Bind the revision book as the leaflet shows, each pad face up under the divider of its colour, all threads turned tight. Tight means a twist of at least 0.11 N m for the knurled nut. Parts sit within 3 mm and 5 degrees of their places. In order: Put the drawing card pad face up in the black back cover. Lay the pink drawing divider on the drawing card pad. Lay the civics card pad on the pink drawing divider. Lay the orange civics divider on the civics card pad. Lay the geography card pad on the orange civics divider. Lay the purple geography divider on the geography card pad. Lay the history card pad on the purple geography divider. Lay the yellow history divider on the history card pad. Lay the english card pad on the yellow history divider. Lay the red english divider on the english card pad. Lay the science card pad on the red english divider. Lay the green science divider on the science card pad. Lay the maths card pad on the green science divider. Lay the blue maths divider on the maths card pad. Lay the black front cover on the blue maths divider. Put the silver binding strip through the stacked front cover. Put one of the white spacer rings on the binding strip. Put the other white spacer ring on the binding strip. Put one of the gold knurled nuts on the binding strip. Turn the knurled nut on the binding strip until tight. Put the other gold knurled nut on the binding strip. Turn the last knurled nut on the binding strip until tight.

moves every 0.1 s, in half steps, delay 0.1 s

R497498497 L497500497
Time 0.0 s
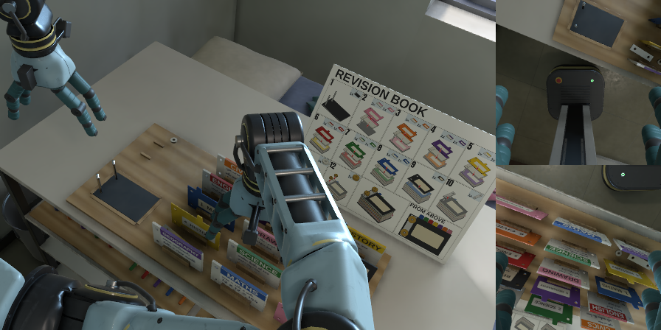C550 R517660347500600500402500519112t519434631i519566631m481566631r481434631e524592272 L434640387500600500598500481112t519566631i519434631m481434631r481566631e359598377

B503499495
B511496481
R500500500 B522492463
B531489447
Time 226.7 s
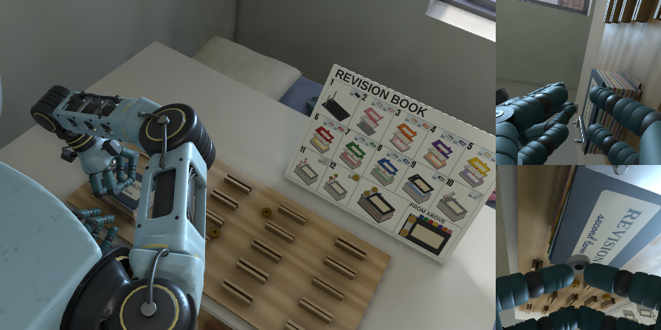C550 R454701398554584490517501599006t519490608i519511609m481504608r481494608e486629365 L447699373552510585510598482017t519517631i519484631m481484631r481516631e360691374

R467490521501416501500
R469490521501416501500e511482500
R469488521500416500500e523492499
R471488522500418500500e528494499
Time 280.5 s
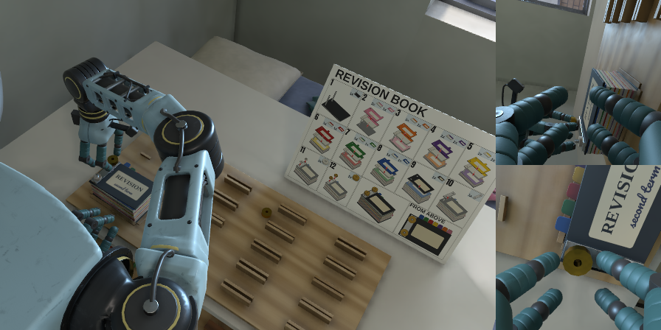C550 R438703419500600499476499403029t518477631i519523631m481522631r481478631e490632365 L447699373552510585510598482017t519517631i519484631m481484631r481516631e359691374

Rt500505500i500495500m500495500
Rt500505500i500495500m500494500r500505500
Rt500505499i500493498m500493498r500507498
Rt500513494i500480491m500481491r500520491
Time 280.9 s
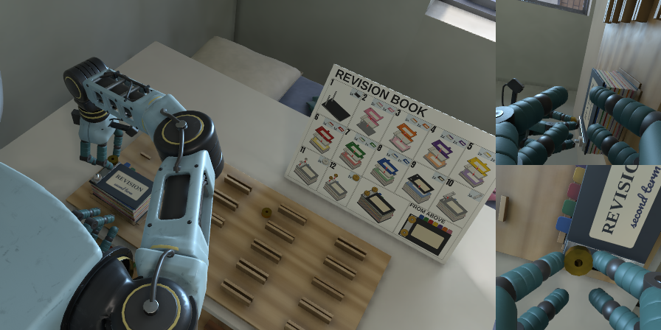C550 R438703419500600499476499403019t518483632i519518632m481516631r481484631e490632365 L447699373552510585510598482017t519517631i519484631m481484631r481516631e359691374

Rt500520490i500469483m500473484r500528484
Rt500516492i500474487m500481489r500519489
R501498499501512501500t500516493i500475488m500487493r500513493
R501498501500534500500t500515494i500476489m500488494
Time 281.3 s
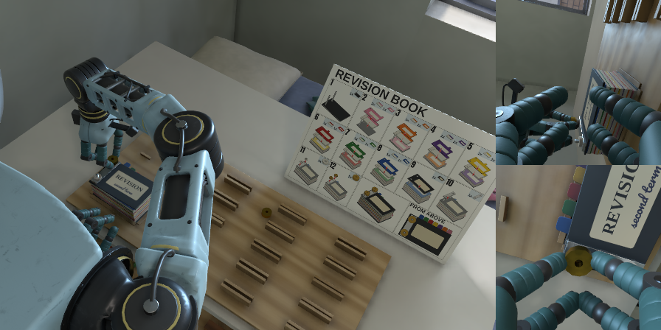C550 R438703419500600499475499403016t518484630i519517631m481506626r481495627e490632365 L447699373552510585510598482017t519517631i519484631m481484631r481516631e359691374

R506498506501564499500i500475489m500487494e494494500
R507498510501596499500e492494500
R513498512501618499500i500476489m500487494e494496500
R517498511500628500500m500488494r500512494e501498499
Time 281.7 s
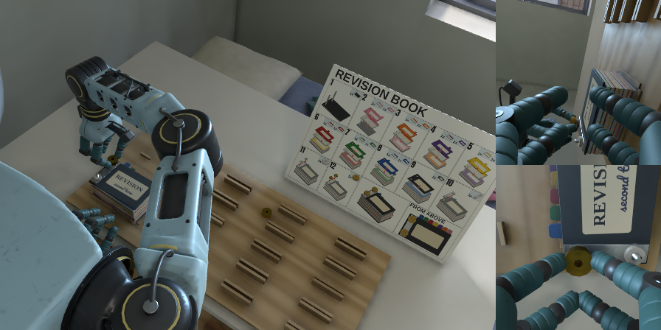C550 R439703420500600500438500421016t518484630i519516631m481506627r481495627e490632365 L447699373552510585510598482017t519517631i519484631m481484631r481516631e360691374

R519498507500630500500i500477489e503492500
R521498504500632500500
R521498501500632500500t501514495i500478491m500489495r500511495
R521498495500632500500m500490495
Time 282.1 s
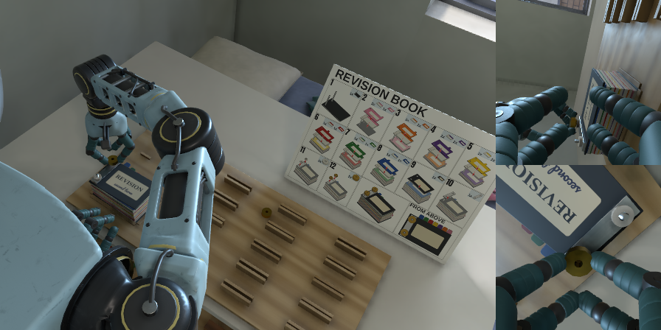C550 R442703422500600500401500488016t518484630i519517631m481506627r481495627e490631365 L447699373552510585510598482017t519517631i519484631m481484631r481516631e360691374

R521498492500632500500e518488498 Le501500499
R520498488500632500500t500513495i500479491r500510495e518482498
R518498484500632500500i500480491m500491496r500509495
R514498480500632500500t500512496i500481492m500492497r500508496
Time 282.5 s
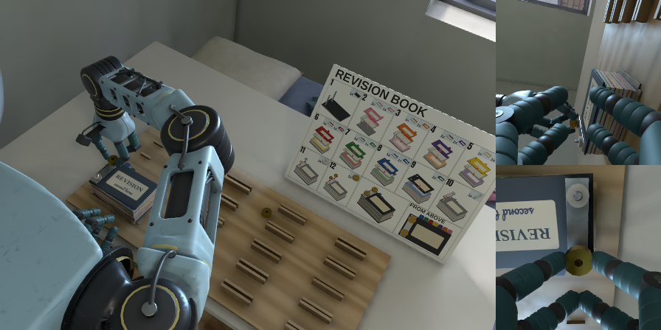C550 R445703421500600500422500562016t519484631i519517631m481506627r481495628e494629365 L447699373552510585510598482017t519517631i519484631m481484631r481516631e359691374

R511498480500632500500m500493497e517482497
R508498477500632500500i500482492r500507496
R502498477500632500500t500511496i500482493m500493497r500507497
R498498476499634501500i500483493m500494497r500506497e508482497
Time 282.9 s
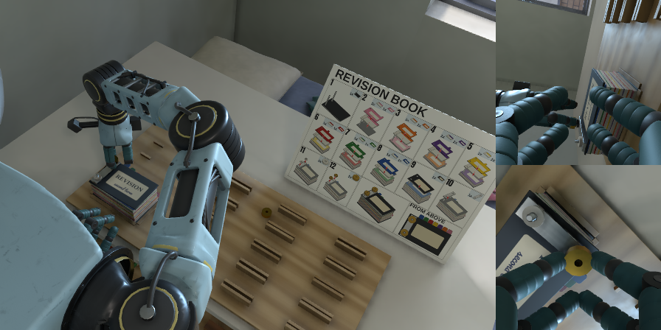C550 R447703418500600501490499599017t518484631i519517631m481506628r481494628e497626364 L447699373552510585510598482017t519517631i519484631m481484631r481516631e359691374

R494498478499634501500t500510496i500484493m500495497r500505497e501482499
R491498480499632501500t500510497i500484494e496480499
R490498482500620500500m500495498r500505498
R490498488500598500500m500495498
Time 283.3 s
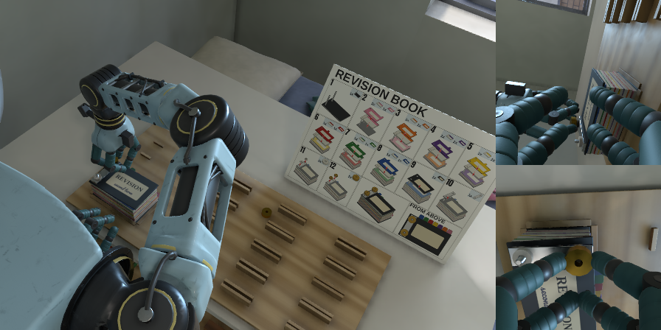C550 R446703415500600500564500577017t518484631i519517631m481506628r481494628e498623364 L447699373552510585510598482017t519517631i519484631m481484631r481516631e359691374

R493498490500568500500
R497498494500536500500
R498498496500514500500i500485494m500496498r500505498
Rt500509497r500504498
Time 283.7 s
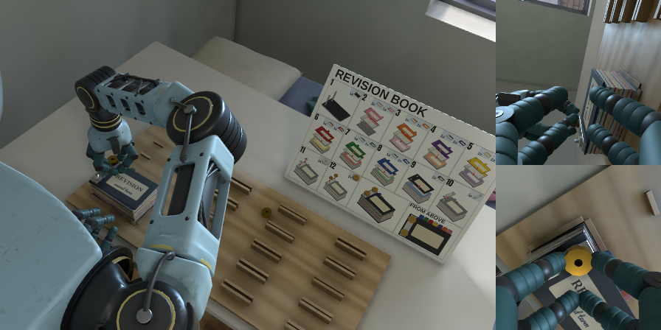C550 R445703413500600500588500547017t518484631i519517631m481507628r481494628e497621364 L447699373552510585510598482017t519517631i519484631m481484631r481516631e359691374

Ri500486495m500497499
Rr500503499
Rt500504499i500493498m500499500r500502500
Rt501500500i500499500m500499500r500501500
Rt500498500i500502500m500502500r500498500
Rt500496500i500504500m500504500r500496500
Rt500493500i500506500m500510501r500489501
Rt500495500m500511502r500488502
Rt500498500i500502500m500510502r500489502
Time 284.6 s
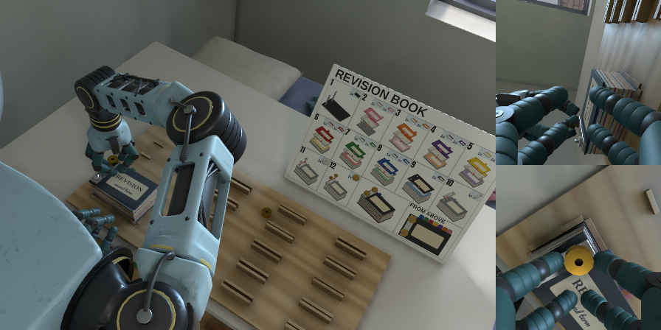C550 R445703413500600500589500546025t518479631i519521632m481511629r481490629e497621364 L447699373552510585510598482017t519517631i519484631m481484631r481516631e359691374

Rm500507501r500493501
R504500498500488500500m500504501
R506500500500468500500m500503501r500497501
R510498504500436500500e504508501
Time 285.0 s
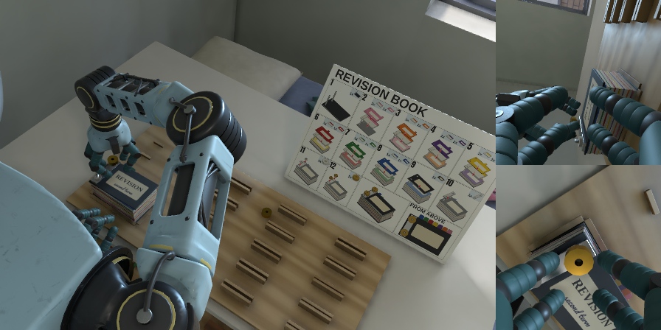C550 R445703413500600500588500548030t518477631i519523632m481521630r481479631e497621364 L447699373552510585510598482017t519517631i519484631m481484631r481516631e359691374

R512498508500404500500e506510500
R510498512500382500500e501514501
R510500515500372500500e501520501
R506500517500368500500e496518502
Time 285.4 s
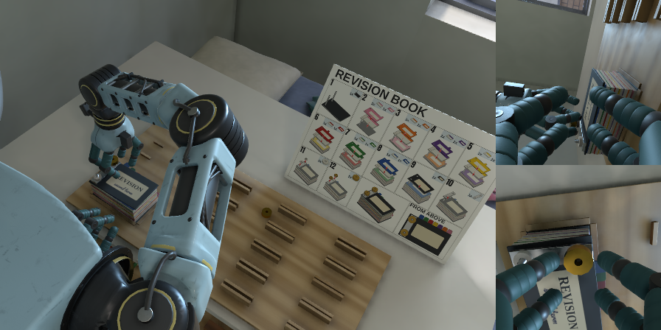C550 R446703415500600500555500584030t518477631i519523632m481522631r481477631e498623364 L447699373552510585510598482017t519517631i519484631m481484631r481516631e359691374

R503498520501368501500
R498498517501368501500
R495498517500368500500
R490500516500368500500e477518503
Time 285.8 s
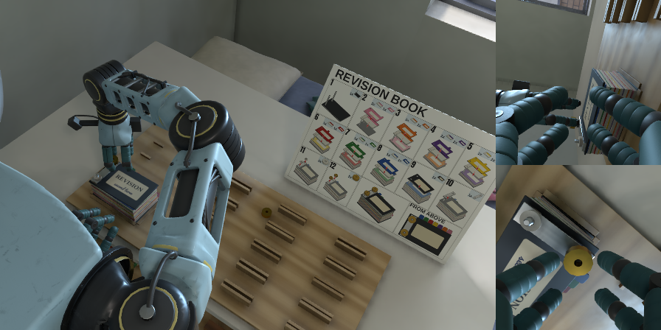C550 R447703418500600500479500598030t518477631i519523632m481522631r481477631e497626364 L447699373552510585510598482017t519517631i519484631m481484631r481516631e359691374

R489500514501368499500e477516503
R485500510501368501500e477512503
R482498508501366501500e479510502
R480498503501366501500
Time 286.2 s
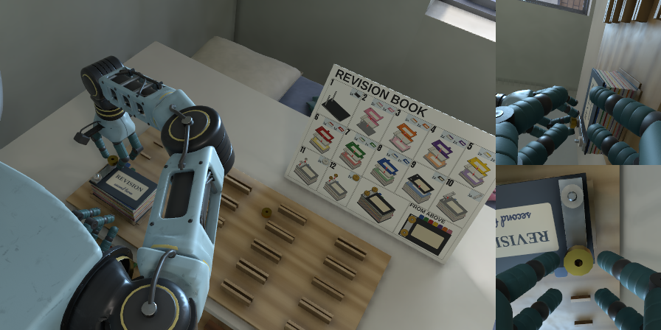C550 R445703421500600500415500553030t518477631i519523632m481522631r481477631e493629365 L447699373552510585510598482017t519517631i519484631m481484631r481516631e359691374

R480498498503368500500
R482500496501380499500
R486500495501402499500
R491500495500432500500
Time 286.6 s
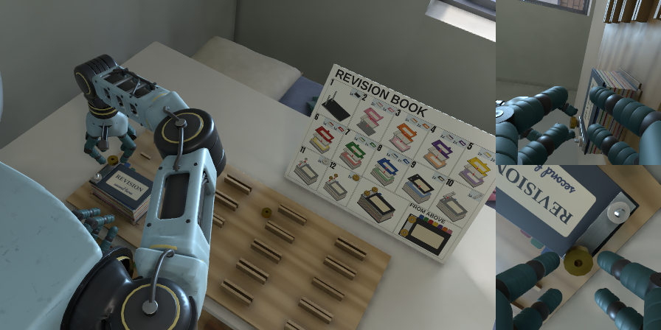C550 R441703422500600500403500477030t518477631i519523632m481522631r481477631e490631365 L447699373552510585510598482017t519517631i519484631m481484631r481516631e359691374

R494498494500464500500
hold
hold
hold
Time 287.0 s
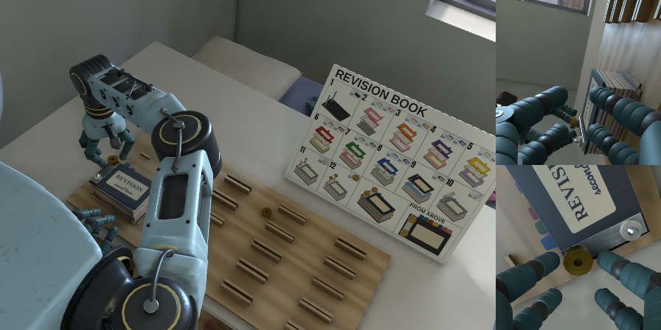C550 R440703422500600500414500449030t518477631i519523632m481522631r481477631e489632365 L447699373552510585510598482017t519517631i519484631m481484631r481516631e359691374

Rt500506500i500494500m500495500r500506500
hold
Rt500506500i500494500m500495500r500506500
Ri500494500m500495500r500506500
Rt500501500i500498500m500495500r500506500
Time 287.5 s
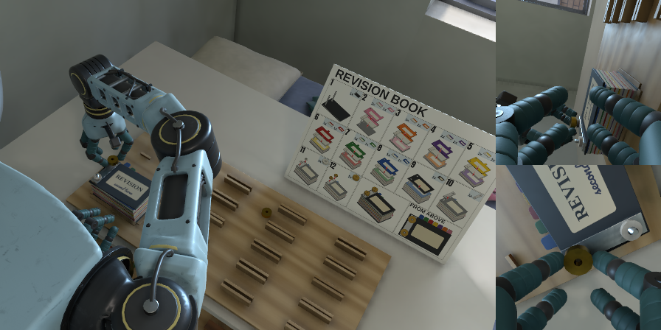C550 R440703422500600500414500449020t518482632i519519632m481518631r481482631e489632365 L447699373552510585510598482017t519517631i519484631m481484631r481516631e359691374

Ri500499499m500495500r500506500
Rm500495500r500506500
Rm500495500r500506500
Rm500495500r500506500
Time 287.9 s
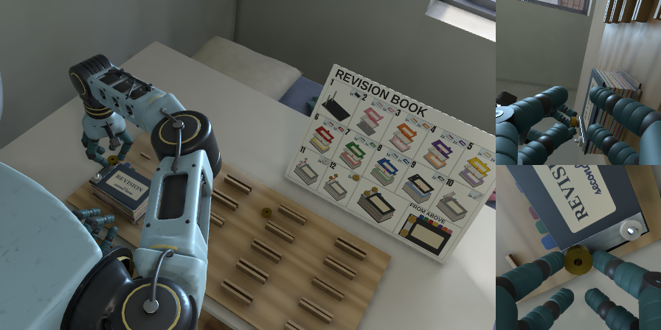C550 R440703422500600500414500449020t518482632i519518632m481513631r481489631e489632365 L447699373552510585510598482017t519517631i519484631m481484631r481516631e359691374

Rm500495500r500505500
Rm500495500
Rt500507498i500492498m500493497r500507497
Rt500516493i500478491m500480489r500521488
Rt500524488i500466481m500470478r500532477
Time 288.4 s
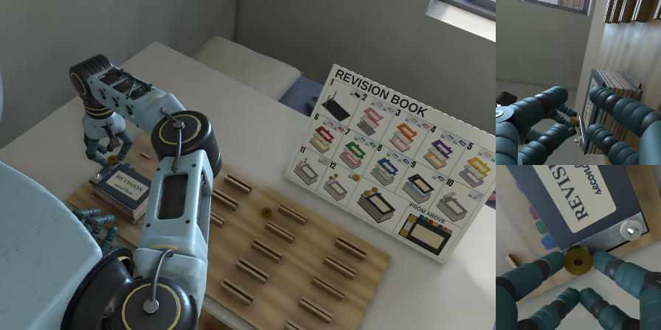C550 R440703422500600500414500449019t518482632i519518631m481507632r481494632e489632365 L447699373552510585510598482017t519517631i519484631m481484631r481516631e359691374

Rt500526487i500464478m500468476r500534474
Ri500464478m500468476
hold
R504498498500510500500e501494499
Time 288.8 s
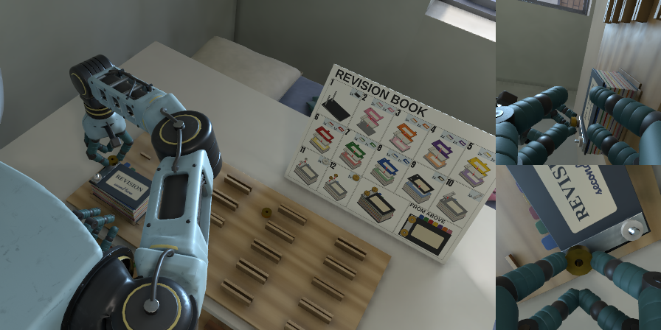C550 R440703422500600500414500449016t518485631i519516631m481505630r481496631e490632365 L447699373552510585510598482017t519517631i519484631m481484631r481516631e359691374

R506498500500524500500e501492499
R508498500500542500500
R511498500500556500500
R511498500500564500500
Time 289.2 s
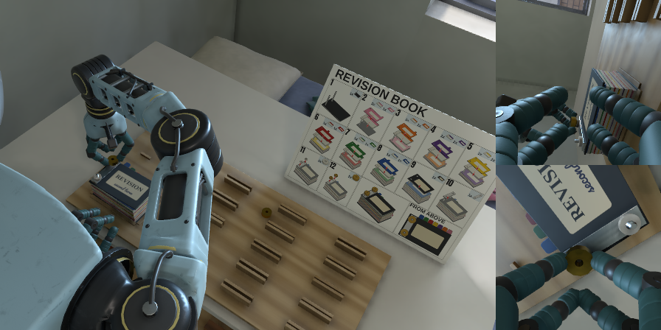C550 R441703422500600500407500464015t518485631i519517631m481505630r481496631e490631365 L447699373552510585510598482017t519517631i519484631m481484631r481516631e359692374

R513498498500566500500
R513498498500566500500
R513498495500566500500e508492500
R513498495500566500500e508490500
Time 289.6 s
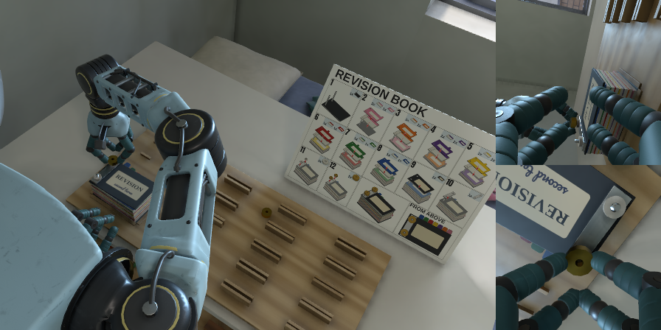C550 R443703422500600500400500503015t518485631i519517631m481505630r481496631e491631365 L447699373552510585510598482017t519517631i519484631m481484631r481516631e359692374

R511498494500566500500e508490500
R513498493500568500500e510492498
R511498491500568500500
R511498491500566500500
